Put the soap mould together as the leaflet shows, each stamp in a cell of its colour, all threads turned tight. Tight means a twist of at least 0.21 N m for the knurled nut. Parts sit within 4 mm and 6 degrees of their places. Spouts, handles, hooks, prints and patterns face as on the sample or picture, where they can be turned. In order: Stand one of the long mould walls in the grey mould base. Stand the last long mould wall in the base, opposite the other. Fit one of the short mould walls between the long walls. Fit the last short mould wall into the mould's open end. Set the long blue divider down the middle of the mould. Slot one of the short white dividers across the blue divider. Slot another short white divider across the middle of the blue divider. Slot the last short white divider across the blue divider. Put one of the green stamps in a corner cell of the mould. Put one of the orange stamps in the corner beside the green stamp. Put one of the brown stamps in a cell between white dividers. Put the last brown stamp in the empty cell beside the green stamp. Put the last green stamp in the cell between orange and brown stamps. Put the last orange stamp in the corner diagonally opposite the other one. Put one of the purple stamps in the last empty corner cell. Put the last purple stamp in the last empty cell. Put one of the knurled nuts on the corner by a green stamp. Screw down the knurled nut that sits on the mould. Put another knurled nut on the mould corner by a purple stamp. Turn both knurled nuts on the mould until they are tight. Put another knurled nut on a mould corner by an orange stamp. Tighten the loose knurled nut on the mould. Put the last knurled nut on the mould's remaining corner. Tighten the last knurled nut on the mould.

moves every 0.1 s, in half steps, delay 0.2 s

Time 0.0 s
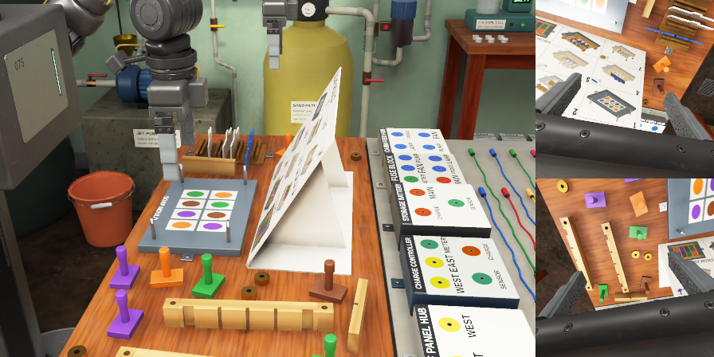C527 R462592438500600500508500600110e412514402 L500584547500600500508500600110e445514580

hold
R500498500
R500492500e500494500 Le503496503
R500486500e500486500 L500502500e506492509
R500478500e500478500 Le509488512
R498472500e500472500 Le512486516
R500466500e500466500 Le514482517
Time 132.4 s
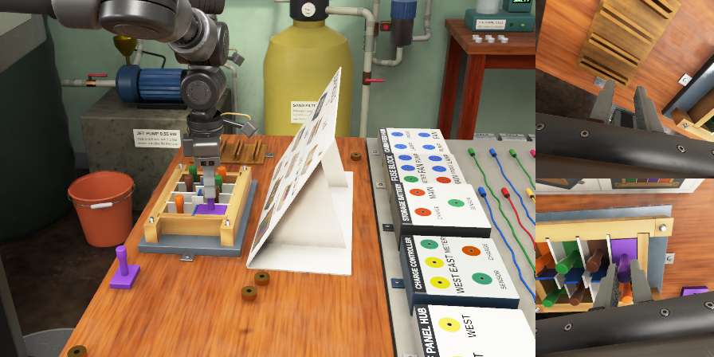C527 R466636492499600500507500400016e453533442 L459630583500600500518500402027e441527631

R500520500
R500510500
hold
hold
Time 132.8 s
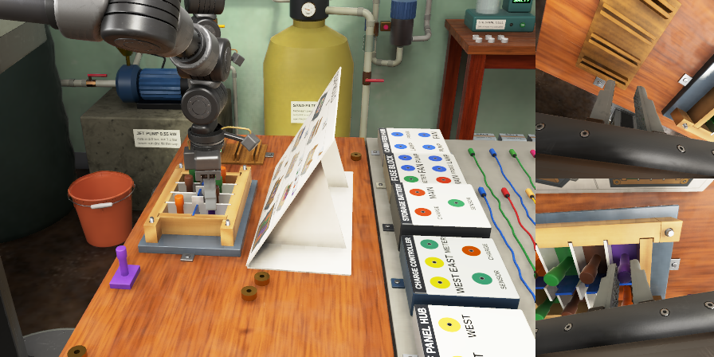C527 R466642492499600500507500400016e453538443 L459631583500600500518500402027e441527631

hold
R500502500500500500511
hold
R500500500
R498496498
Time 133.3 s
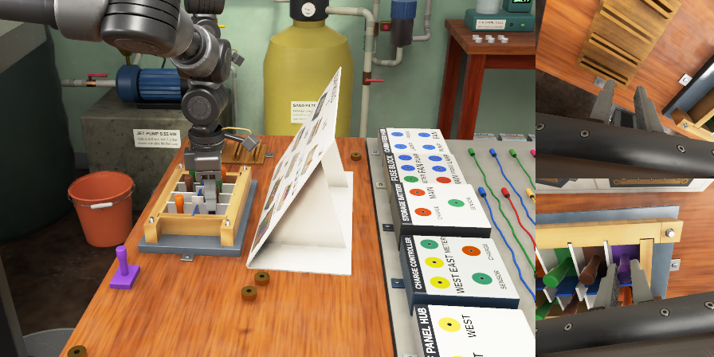C527 R466642492499600500507500400016e453538444 L459631583500600500518500402027e441527631

R498480498
R493462495500500500507
R478454484
R457456473
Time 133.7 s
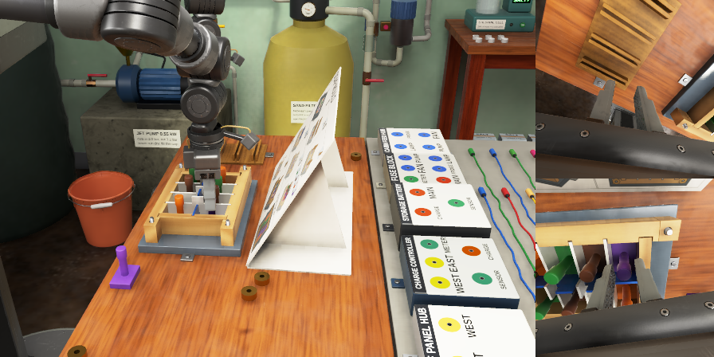C527 R466640492499600500507500400034e453537443 L459631583500600500518500402027e441527631

R435470457
R420482444
R409496432500500500500e483494434
R408498429
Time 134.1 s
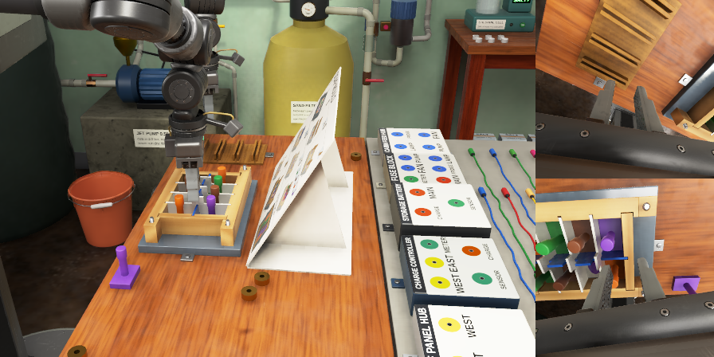C527 R457633486499600500507500400034e452532436 L459631583500600500518500402027e441527631

R412500421
R421502415500500500500
R435508414
R446514418
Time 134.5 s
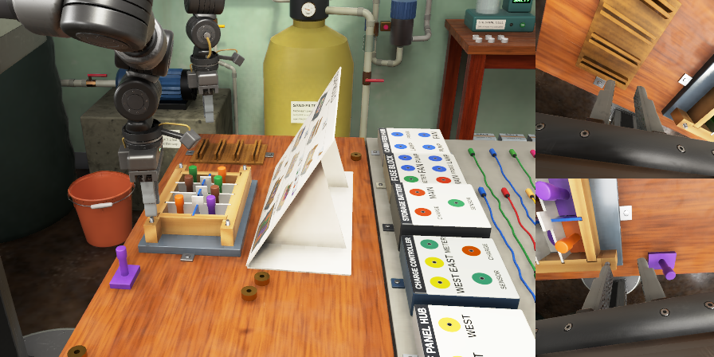C527 R440632471500600500507500400034e448531422 L459631583500600500518500402027e441527631

R464520439
R474524459
R488516482
R497506495
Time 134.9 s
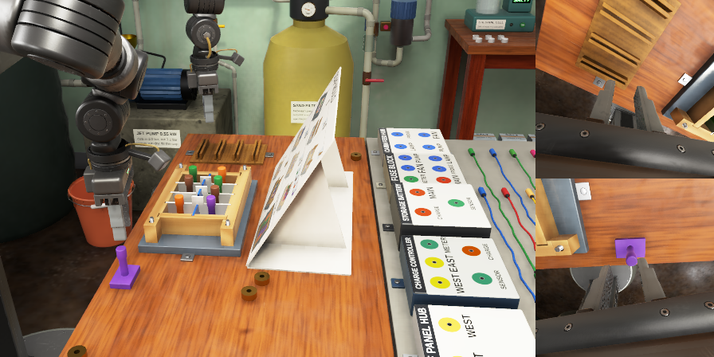C527 R430635457500600500507500400034e441534406 L459630582500600500518500402027e441527631

hold
hold
hold
R500516500
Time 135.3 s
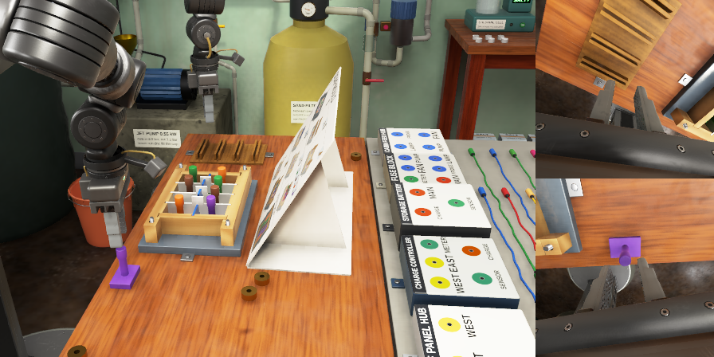C527 R429636456500600500507500400034e439536404 L459631583500600500518500402027e441527631

R502530500
R500542498e499528504
R502540498
R500534500
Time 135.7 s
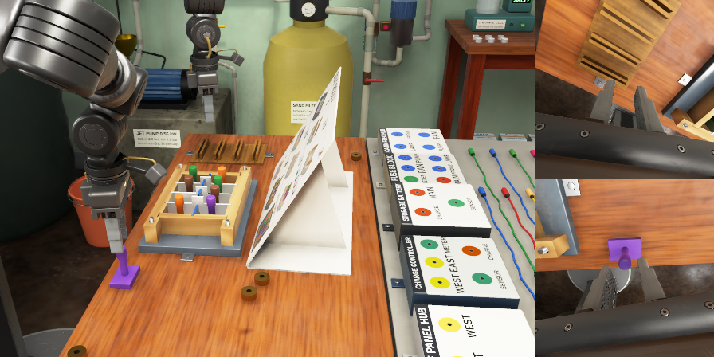C527 R429640456500600500507500400034e439538404 L459631583500600500518500402027e441527631

R500524502
R498512500
R500504500
hold
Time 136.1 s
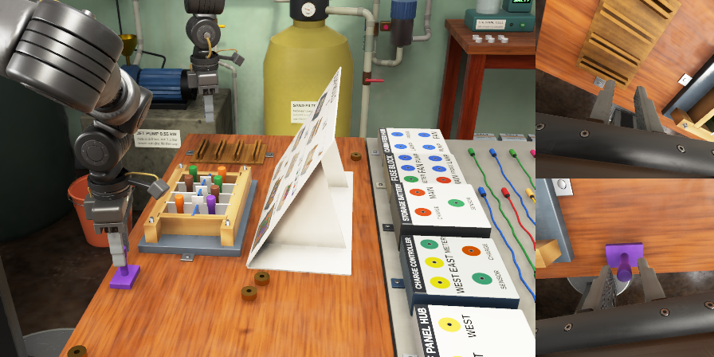C527 R429646455500600500507500400034e439543404 L459631583500600500518500402027e441527631

R500500500500498500466
hold
hold
hold
hold
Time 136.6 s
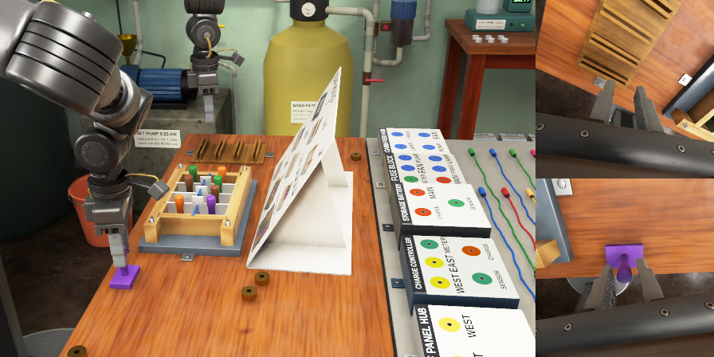C527 R429647455500600500508500400025e438543404 L459631583500600500518500402027e441527631

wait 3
R500478500500502500506
R500456500
R500430500
R498420502
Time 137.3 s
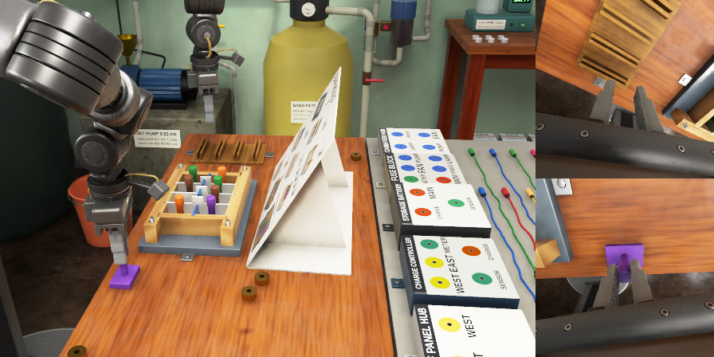C527 R429646455500600500507500400017e439543404 L459631583500600500518500402027e441527631

R501414506500504500500
R505422513498510500500
R512438528498524500500e520440534
R520458543500538500500e526456552
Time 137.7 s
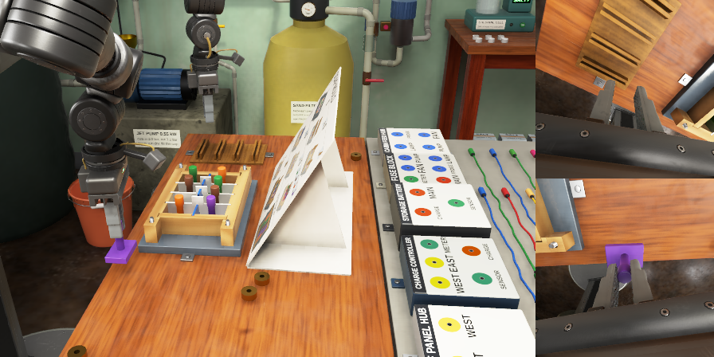C527 R429631456500600500506500400017e439531403 L459631583500600500518500402027e441527631

R528478559500552500500e532472560
R532490569500562500500e533486566
R533498574500568500500e533496574
R533502574502568500500e527502576
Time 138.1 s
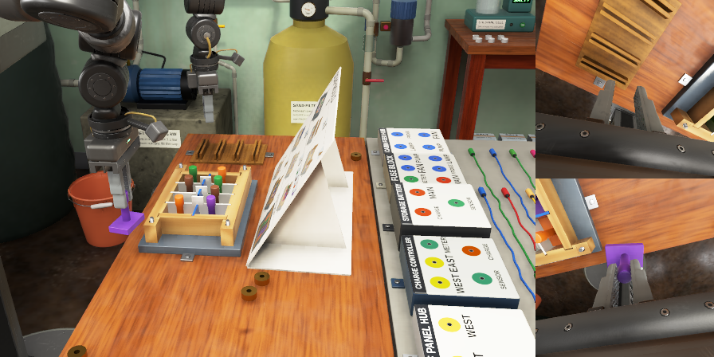C527 R433622463500600500483500402017e444522412 L459631583500600500518500402027e441527631

R536500576502568500500
R536498578502570500500
R534500576500570500500
R534500576500568500500
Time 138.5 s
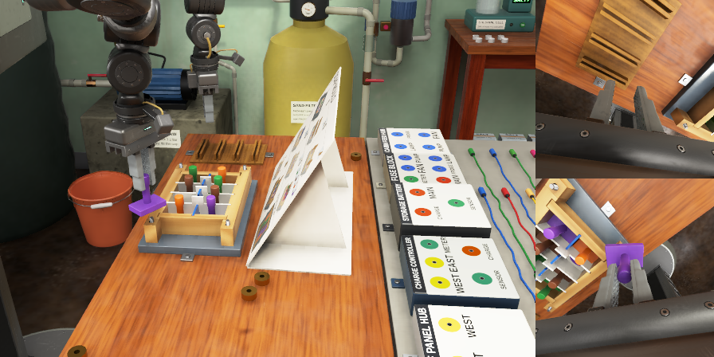C527 R439621478500600500441500419017e449522426 L459630583500600500518500402027e441527631

R533500574500568500500
R533502573502566498500
R529506565502560498500
R524514552500548500500
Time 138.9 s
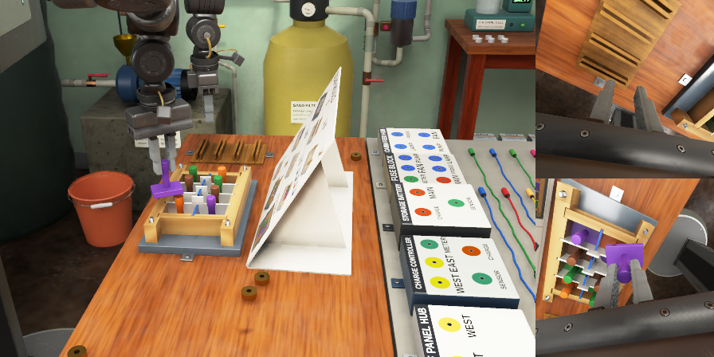C527 R446622493500600500411499455017e453524440 L459631583500600500518500402027e441527631

R516520535500532500500
R508522519500518500500
R504514507
R500506502
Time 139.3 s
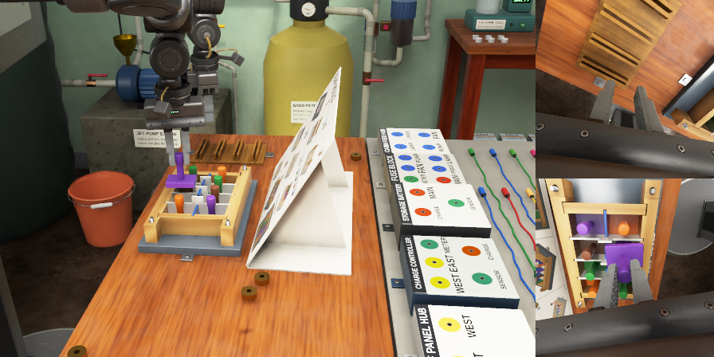C527 R451624504500600500401500487017e454528450 L459631583500600500518500402027e441527631

hold
hold
hold
R498506500500502500490e501498504
R498514500
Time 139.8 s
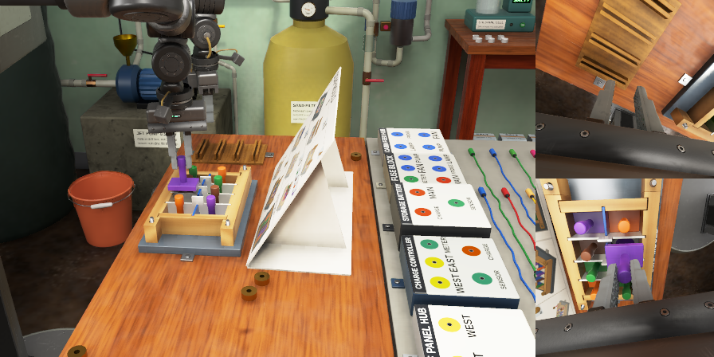C527 R451626505500600500400500491017e454529451 L459630583500600500518500402027e441527631

R498518500
R498520498
R500526498
R500532500
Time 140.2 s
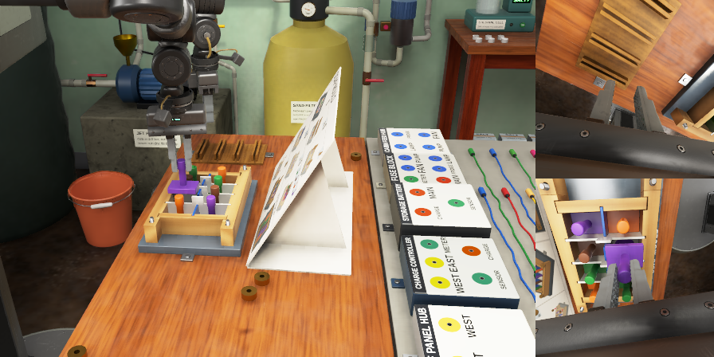C527 R451628505500600500400500491016e454530451 L459631583500600500518500402027e441527631

R500538500
R500540500
R500540500
R500536500
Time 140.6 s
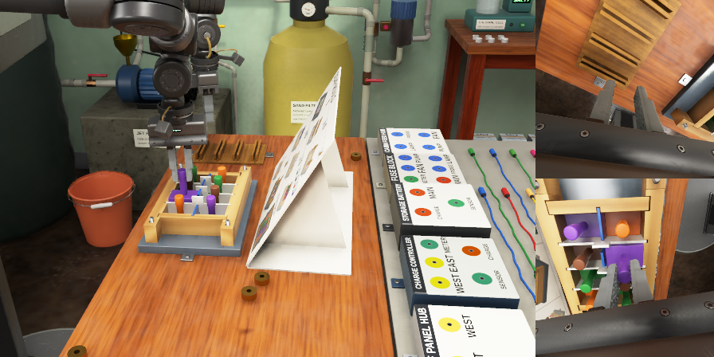C527 R451634505500600500400500491016e454535452 L459631583500600500518500402027e441527631

R500528500
R500520500
hold
hold
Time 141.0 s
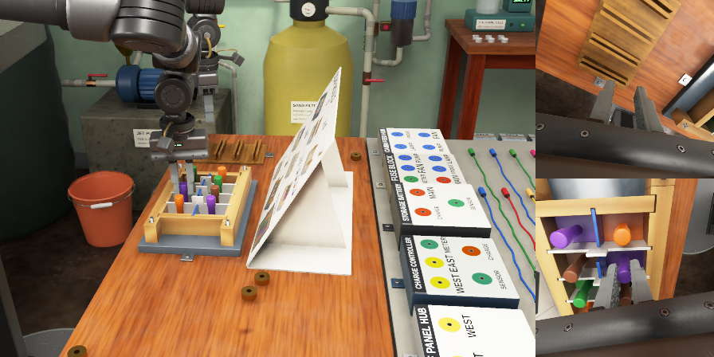C527 R451641505500600500400500492016e453541453 L459631583500600500518500402027e441527631

R498502500500500500511
hold
hold
R500496498
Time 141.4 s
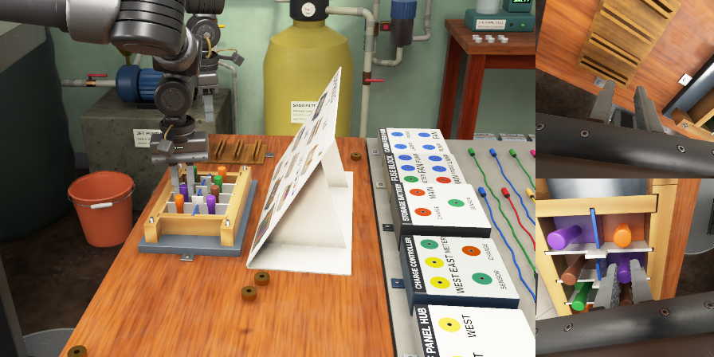C527 R451642505500600500400500491022e453541453 L459630583500600500518500402027e441527631

R501480496
R503462493500500500517
R512452479
R522454460e501454459
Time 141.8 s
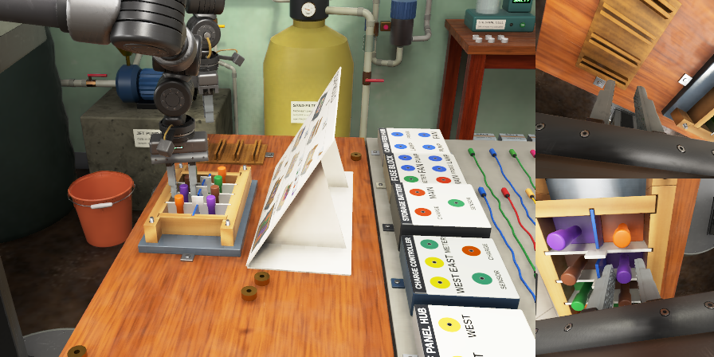C527 R451642505500600500400500491027e453541452 L459631583500600500518500402027e441527631

R534468435
R545482416
R550494403
R553498398
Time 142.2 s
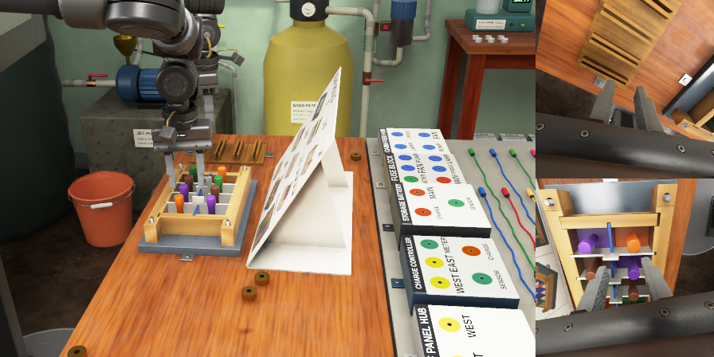C527 R455633498500600500400500491044e454533445 L459630583500600500518500402027e441527631

R555498397
R555498397e480482431
R554498395
R554500395
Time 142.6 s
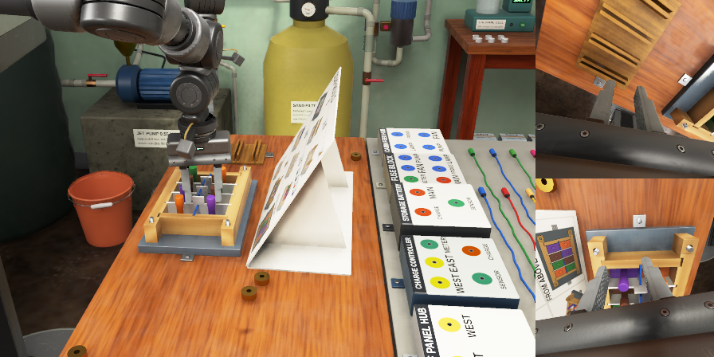C527 R465632478500600500400500491044e450531429 L459631583500600500518500402027e441527631

R555500397
R555502397
R547510409
R540524425
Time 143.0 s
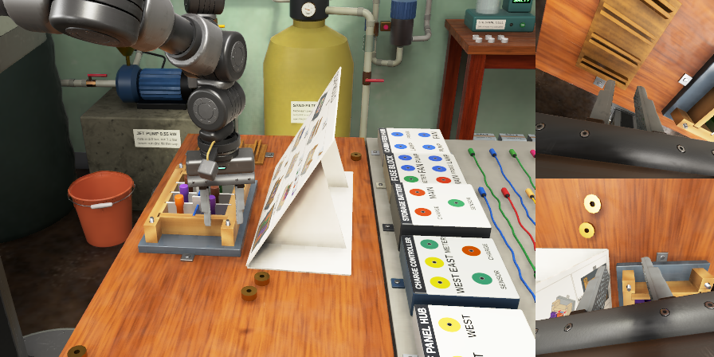C527 R476632458500600500400500491044e446529417 L459631583500600500518500402027e441527631

R527544447
R517558465
R507562486e505536515
R503554495
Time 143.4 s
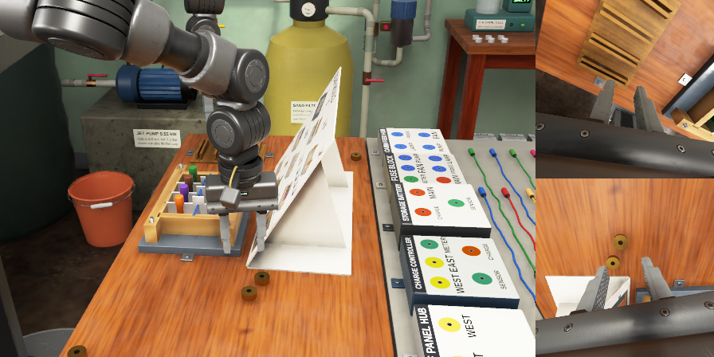C527 R484636443500600500400500491044e444532412 L459630583500600500518500402027e441527631

R500534500
hold
hold
hold
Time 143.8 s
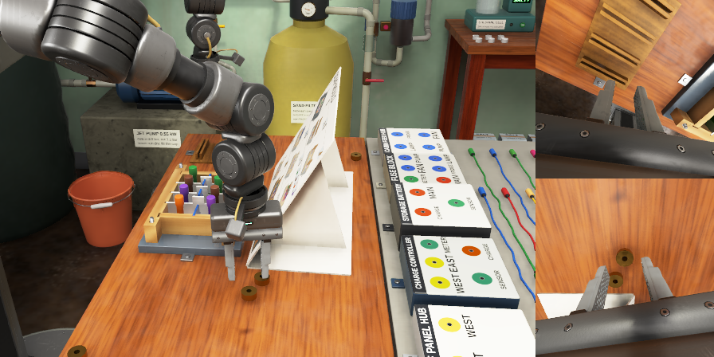C527 R485647441500600500400500491044e445538415 L459631583500600500518500402027e441527631

R500516502
R500532502
R498542502
R500540500
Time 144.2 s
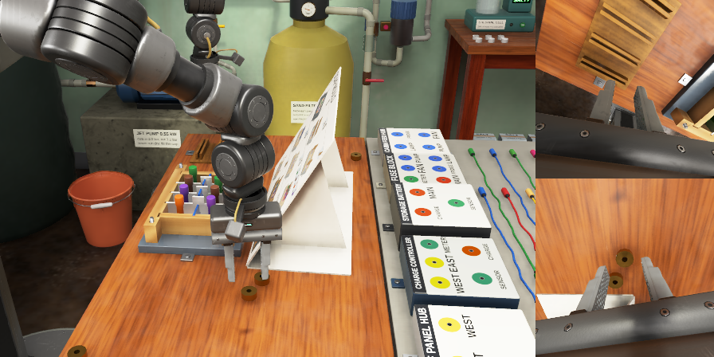C527 R485648441500600500400500491044e445539415 L459630583500600500518500402027e441527631

R500534498
R500524500
R500512500
hold
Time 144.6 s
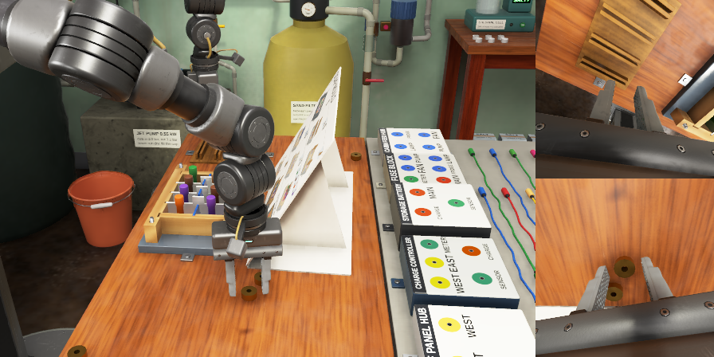C527 R485656441500600500400500491044e445545418 L459631583500600500518500402027e441527631

hold
R500500500500500500460
R500500500500500500460
R500500500500500500460
hold
